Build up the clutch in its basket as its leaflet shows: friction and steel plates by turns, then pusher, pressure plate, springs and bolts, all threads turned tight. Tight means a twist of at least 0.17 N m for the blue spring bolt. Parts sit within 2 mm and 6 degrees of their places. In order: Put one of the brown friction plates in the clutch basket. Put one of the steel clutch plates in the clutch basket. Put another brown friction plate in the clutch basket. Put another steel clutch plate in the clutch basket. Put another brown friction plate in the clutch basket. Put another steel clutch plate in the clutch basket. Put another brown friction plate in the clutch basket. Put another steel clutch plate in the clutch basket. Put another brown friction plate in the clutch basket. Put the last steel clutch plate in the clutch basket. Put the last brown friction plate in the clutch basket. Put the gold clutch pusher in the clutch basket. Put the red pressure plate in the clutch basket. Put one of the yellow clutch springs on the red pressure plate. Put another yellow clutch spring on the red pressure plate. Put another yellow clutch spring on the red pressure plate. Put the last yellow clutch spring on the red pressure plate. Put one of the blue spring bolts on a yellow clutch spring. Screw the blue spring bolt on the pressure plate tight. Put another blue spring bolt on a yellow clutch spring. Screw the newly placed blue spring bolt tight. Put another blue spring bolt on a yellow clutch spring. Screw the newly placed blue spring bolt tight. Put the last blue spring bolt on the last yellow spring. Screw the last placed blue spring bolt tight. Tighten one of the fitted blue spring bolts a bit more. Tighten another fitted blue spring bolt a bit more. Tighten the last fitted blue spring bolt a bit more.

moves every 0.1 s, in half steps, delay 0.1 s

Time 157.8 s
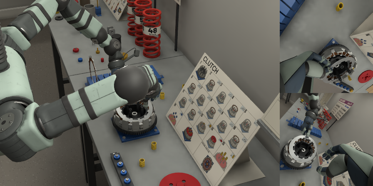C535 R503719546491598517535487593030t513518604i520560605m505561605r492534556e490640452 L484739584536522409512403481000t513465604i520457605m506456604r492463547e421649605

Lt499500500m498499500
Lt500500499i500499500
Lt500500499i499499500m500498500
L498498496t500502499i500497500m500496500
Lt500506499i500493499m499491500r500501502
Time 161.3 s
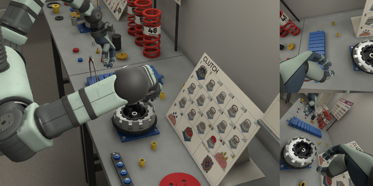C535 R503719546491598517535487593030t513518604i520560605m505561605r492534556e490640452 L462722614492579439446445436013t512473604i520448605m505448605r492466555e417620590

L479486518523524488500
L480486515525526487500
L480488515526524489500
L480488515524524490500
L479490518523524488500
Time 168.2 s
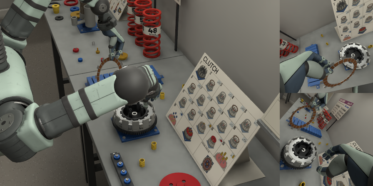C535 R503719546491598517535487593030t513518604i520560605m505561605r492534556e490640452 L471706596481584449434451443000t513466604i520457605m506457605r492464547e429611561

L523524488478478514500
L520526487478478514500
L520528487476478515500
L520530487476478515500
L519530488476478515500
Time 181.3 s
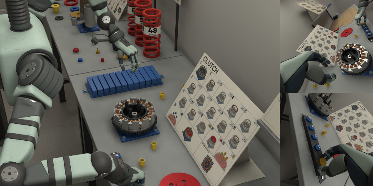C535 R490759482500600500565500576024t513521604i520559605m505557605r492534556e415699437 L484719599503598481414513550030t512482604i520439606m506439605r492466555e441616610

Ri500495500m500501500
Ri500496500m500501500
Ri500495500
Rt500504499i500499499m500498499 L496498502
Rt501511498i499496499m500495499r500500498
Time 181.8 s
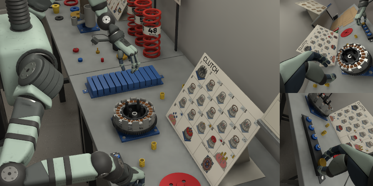C535 R490759482500600500565500576023t513520605i520554606m505557605r492534556e415699437 L484719599503598481414513550030t512482604i520439606m506439605r492466555e441616610

Rt501517496i499494498m500492498
R498498501500498500500t502517495i499492497m500492497r500500497
R498484501500492500500i499491497m500491496
R499466503500484500500t501516495r500500498e518488492
R499454518500478500500m499492497r500500498
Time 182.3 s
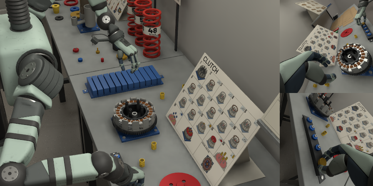C535 R489758482500600500563500577019t513523604i520554605m505554605r492534553e416699436 L484719599503598481414512550030t512482604i520439606m506439605r492466555e441616610

R499446538499476498500r500500498
R498444560499474498500
R499448579500474500500r500500498
R501454587500474500500
R500458591500474500500 L498500501
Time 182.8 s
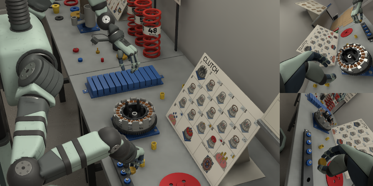C535 R490744495500600500544500590019t513523604i520554605m505554605r492534550e429692433 L484719599504598481414513550030t512482604i520439606m506439605r492466555e440616610

R499462594500472500500r500501498
R498466597500468500500
R498470597502468499500
R498474597502470499500
R499476598503472501500r500501499
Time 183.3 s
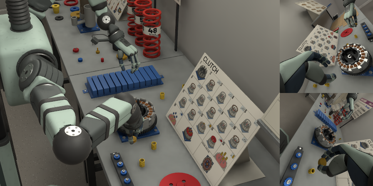C535 R490735521500600499516501599019t513523604i520554605m505554605r492535548e459667438 L484719599503598482414512550030t512482604i520439606m506439605r492466555e441616610

R500476600503470501500
R502478600502468499500
R499482598502468499500
R500488600502472499500
R499496598502476499500
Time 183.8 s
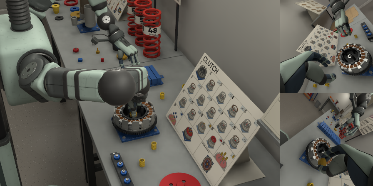C535 R490729551500600499484501599019t513523604i520554605m505554605r492536547e487644470 L484719599503598482414512550030t512482604i520439606m506439605r492466555e440615610

R498504586502478499500e540502592
R497508569502478499500e530510574
R498512546500486500500e520512557
R499514529500494500500
R499508513
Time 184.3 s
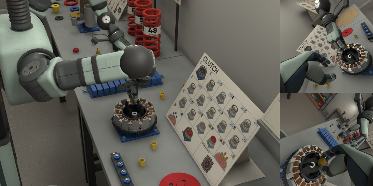C535 R490731569500600499467500594019t513523604i520554605m505554605r492536547e493645488 L484719599503598481414513550030t512482604i520439606m506439605r492466555e440615610

R497502503502500499500
hold
hold
hold
hold
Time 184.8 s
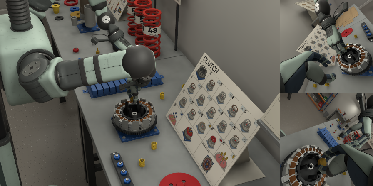C535 R490732571500600500467500594019t513523604i520554605m505554605r492536547e494646489 L484719599503598481414513550030t512482604i520439606m506439605r492466555e440615610

R499498498
hold
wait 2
R498510501
R498522501
R498528501
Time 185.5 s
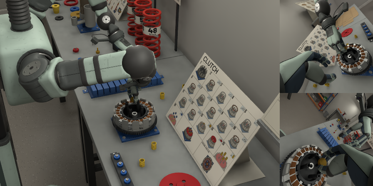C535 R490734571500600500467500594019t513523604i520554605m505554605r492536547e495648490 L484719599504598481414513550030t512482604i520439606m506439605r492466555e440615610

R498530501
R497530499
R497530499
R498528501
R498526501t500512497i499493498m500493498
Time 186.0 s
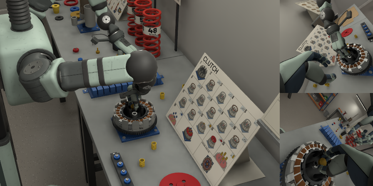C535 R490742571500600500467500594019t513523604i520554605m505554605r492536547e496652492 L484719599503598481414513550030t512482604i520439606m506439605r492466555e440615610

R497516499t500504499i500498499m500498499
Rt500499500i500501500m500501500
R497502499
Ri500501500m500501500
Rt500499500i500501500m500501500
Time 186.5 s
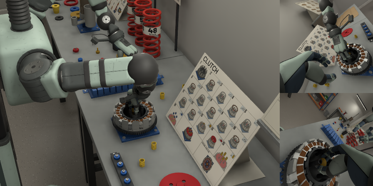C535 R490746571500600501467499594022t513521604i520555605m505556605r492536547e497654493 L484719599504598481414513550030t512482604i520439606m506439605r492466555e440615610

Rt500497500i500503500m500503500
Rt500495500i500504500m500504500
Rt500497500
hold
R497496499498502501500
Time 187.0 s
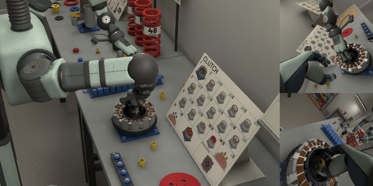C535 R490746571500600501467499594030t513517604i520559605m505560605r492536547e497654493 L484719599503598481414513550030t512482604i520439606m506439605r492466555e440615610

R497482499498510501500
R498464501500520500500i500501500r500500502
R498448501500528500500m500501500r500499504
R500442496499534498500t500498500i500503500m500503500r500498505
R508450477499538498500t500497500i500504500m501504500r500498506e483478460
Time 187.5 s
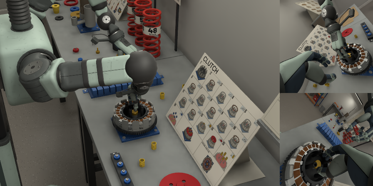C535 R490739571500600500480500598031t513517604i520560605m505561605r492535549e495650489 L484719599503598481414513550030t512482604i520439606m506439605r492466555e440615610

R518466455500538500500
R530484433500536500500r500500503
R537498419500536500500
R536506417500536500500
R533508420500534500500
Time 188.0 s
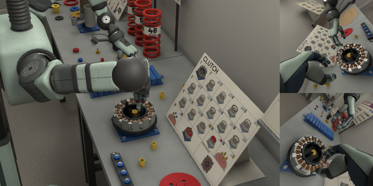C535 R497731557500600500516500599038t512514604i520564605m506564605r492534555e488647472 L484719599503598481414513550030t512482604i520439606m506439605r492466555e440615610

R531510426500534500500
R531510430500536500500
R532512427498538501500e464532446
R535514424497538499500e461534449
R534514422499536498500
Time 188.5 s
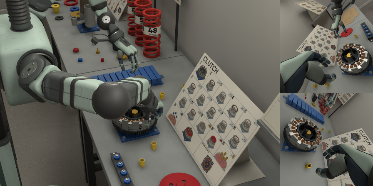C535 R507734535500600501549500587038t512514604i520564605m506564605r492534555e478654453 L484719599503598481414513550030t512482604i520439606m506439605r492466555e441615610

R533514425500536500500
R533514429500538500500
R532514432497538499500
R532518427497536499500
R535520424500534500500
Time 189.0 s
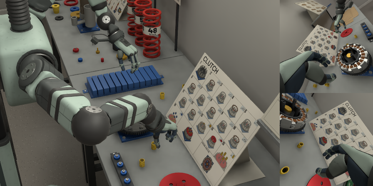C535 R517739514500600500577500564038t512514604i520564605m506564605r492534555e466662442 L484719599503598481414513550030t512482604i520439606m506439605r492466555e440616610

R536526421500534500500
R532528427497534499500
R522526445497528499500
R514526466500520500500
R508528479
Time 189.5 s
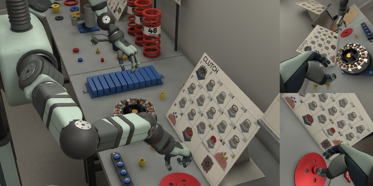C535 R526746495500600500593500537038t512514604i520564605m506564605r492534555e460669438 L484719599503598481414512550030t512482604i520439606m506439605r492466555e440616610

R503526488
R500514496499500498500
hold
R496498502
hold
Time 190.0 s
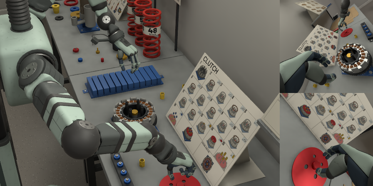C535 R528752491500600500594500533038t512514604i520564605m506564605r492534555e461669439 L484719599503598481414513550030t512482604i520439606m506439605r492466555e440616610

R498502501
R501512497
R503524497
R501530497
R499532498
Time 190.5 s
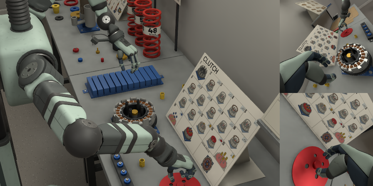C535 R528755491500600500594500533038t512514604i520564605m506564605r492534555e463668440 L484719599503598481414513550030t512482604i520439606m506439605r492466555e440616610

R497528499
R497522499t500503500i499498500m500497500
R498512501t500505500i499496500m500495500
R498502501t500505500i500496500m500495500
Rt500504500i500496500m500495500
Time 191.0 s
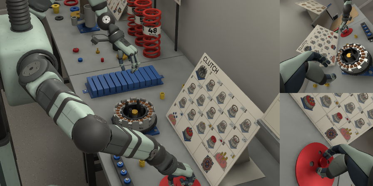C535 R528762490500600500594500533033t513516604i520562605m506562605r492534555e467668443 L484719599503598481414512550030t512482604i520439606m506439605r492466555e440616610

Rt500504500i500496500m500495500
Ri500496500m500495500
Rt500504500i500496500m499500500
Rt500499500i500496500
Rt500501500i499500500m500498499
Rt501510498i499496499m500493498r500500499
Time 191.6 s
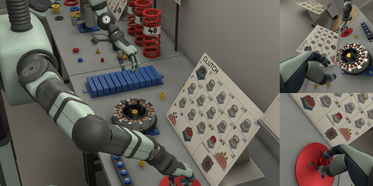C535 R528762490500600500594500533025t513520605i520556605m505558606r492534555e467668442 L484719599503598481414513550030t512482604i520439606m506439605r492466555e440616610

Rt501517495i499493498m500490497r500500497
hold
Ri499493498
Rt501515496m500491497r500500498
Rr500500498
Rr500500498
hold
Rr500500498
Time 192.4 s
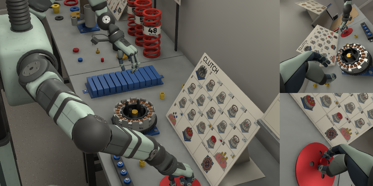C535 R528762490500600500594500533021t513522604i520556605m506557605r492534550e467668442 L484719599503598481414513550030t512482604i520439606m506439605r492466555e440616610

hold
hold
Rr500501499
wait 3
Rr500501499
hold
hold
R496484502500492500500
R496470502500482500500
R497454503500472500500t501516495i499493498m499490497
R495444509500466500500t501518494i499491497m499489496
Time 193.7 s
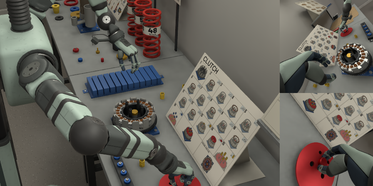C535 R528759490500600500592500539021t513522604i520556605m506557605r492536547e464668441 L484719599503598481414512550030t512482604i520439606m506439605r492466555e440616610

R488444527500464500500t501521493i499490497m499488495
R477446547500464500500t501522493
R469448564500464500500
R466452573500464500500
R463458577500466500500
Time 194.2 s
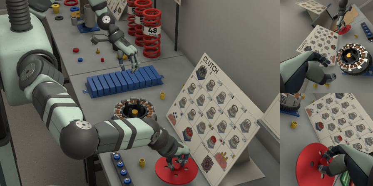C535 R524745500500600500574500568020t513523604i520555605m504556605r492536547e460668438 L484719599503598481414512550030t512482604i520439606m506439605r492466555e440616610

R463464575500468500500
R465470570500466500500e536470528
R465474570501464502500e536472528
R466476572501464502500e543468538
R465476574500464500500
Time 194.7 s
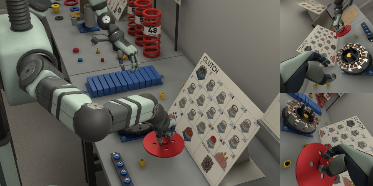C535 R514737520500600500547500588020t513523604i520555605m504556605r492536547e469659445 L484719599503598481414513550030t512482604i520439606m506439605r492466555e440616610

R462476578502464499500
R462478578502464499500
R464480572500464500500
R465482570500464500500
R467484569500464500500
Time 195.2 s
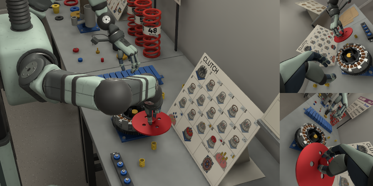C535 R505731541500600500514500599020t513523604i520555605m504556605r492536547e481650459 L484719599503598481414512550030t512482604i520439606m506439605r492466555e441615610

R466488572500466500500
R462492579502466499500
R460500583500466500500
R467504569500470500500
R475506552502474499500e520510557
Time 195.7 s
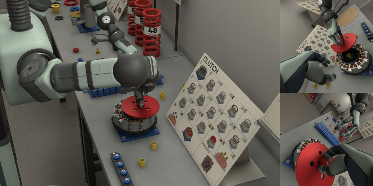C535 R495730561500600500480500598020t513523604i520555605m504556605r492536547e491644479 L484719599503598482414512550030t512482604i520439606m506439605r492466555e441615610

R480510535502484499500
R485512522500494500500
R492506512500498500500
hold
hold
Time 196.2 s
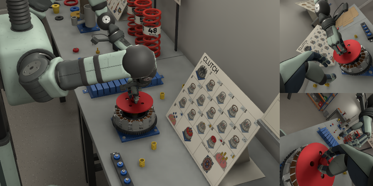C535 R490733571500600500467500594020t513523604i520555605m504556605r492536547e494646490 L484719599503598481414513550030t512482604i520439606m506439605r492466555e440615610

hold
hold
R496502500501498497500
R493506499503496497500
hold
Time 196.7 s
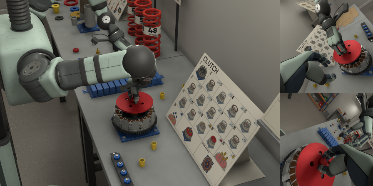C535 R490734571501600501466500594020t513523604i520555605m504556605r492536547e494646490 L484719599503598481414513550030t512482604i520439606m506439605r492466555e440615610

hold
hold
R497502499
R497506499
R497508499
R498510501
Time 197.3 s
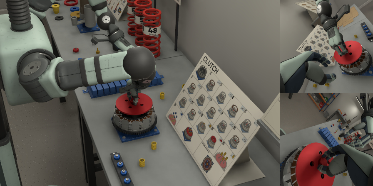C535 R490735571501600501465499594020t513523604i520555605m504556605r492536547e495647489 L484719599503598481414513550030t512482604i520439606m506439605r492466555e440615610

R498506501t500521492
hold
hold
R497508499
R497522499
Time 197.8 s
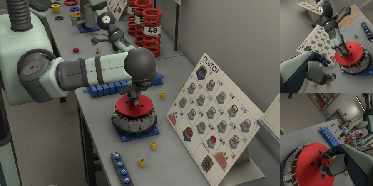C535 R490737571501600501465499594020t512523604i520555605m504556605r492536547e495648490 L484719599503598481414513550030t512482604i520439606m506439605r492466555e440615610

R498526501
R498524501
R497512499
R497502499
hold
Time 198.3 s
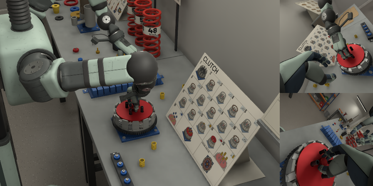C535 R490743571501600501465499594020t512523604i520555605m504556606r492536547e496652492 L484719599503598481414513550030t512482604i520439606m506439605r492466555e440615610

hold
Rt501519494i499492498
Rt500509498i500496499m500495498
Rt500499500i500501500m500500501
Rm500501500
hold
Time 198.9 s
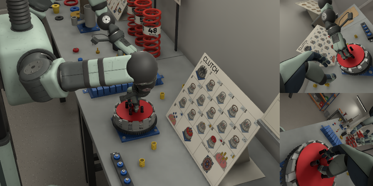C535 R490743571501600501465499594023t512521604i520556605m504558606r492536547e496652492 L484719599503598481414513550030t512482604i520439606m506439605r492466555e440615610

Rt500500499i500501500m500501499
R498500501t500499500i500502500m500502500
Rt500498500i500503500m500503500
R497498499t500498500m500502500
R497478499500504500500
R497450499500510500500
R506442484500514500500r500499501
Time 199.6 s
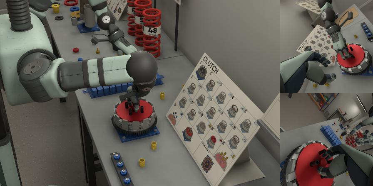C535 R490741571501600501466499594029t512519604i520559605m504561606r492536547e496651491 L484719599503598481414513550030t512482604i520439606m506439605r492466555e440615610

R519452463500514500500r500499504
R531480441500514500500m501500499r500498505e480498439
R541512423498516501500t501500501m501500500r500499505e481518432
R547532417498516501500i500501501m501500500r500499504e482526438
R546538419498516501500i500501500r500500503e482528444
